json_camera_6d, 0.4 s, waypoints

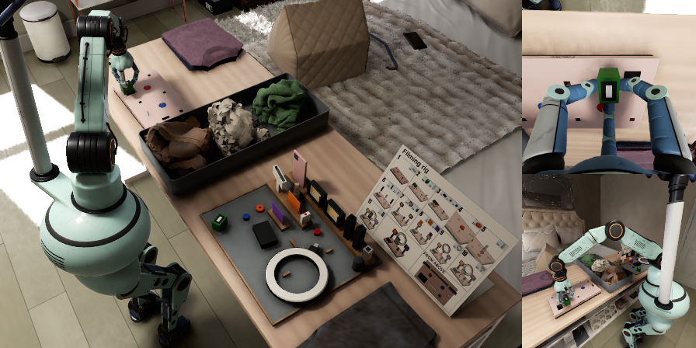R -548 -371 1990, 0 68 73, -8 -73 68, 30, tips 0 -23 146, 21 11 146, -19 11 146. Base. Camera 2098, -1 -67 -74
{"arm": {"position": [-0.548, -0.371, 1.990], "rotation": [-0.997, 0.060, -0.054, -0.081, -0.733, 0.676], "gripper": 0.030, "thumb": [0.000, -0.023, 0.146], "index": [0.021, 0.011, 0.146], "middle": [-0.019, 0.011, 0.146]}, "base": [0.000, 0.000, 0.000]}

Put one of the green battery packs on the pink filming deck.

{"arm": {"position": [-0.540, -0.371, 1.997], "rotation": [-0.998, 0.039, -0.055, -0.066, -0.734, 0.676], "gripper": 0.015, "thumb": [0.000, -0.009, 0.140], "index": [0.001, -0.002, 0.135], "middle": [-0.003, 0.000, 0.137]}, "base": [0.000, 0.000, 0.000]}
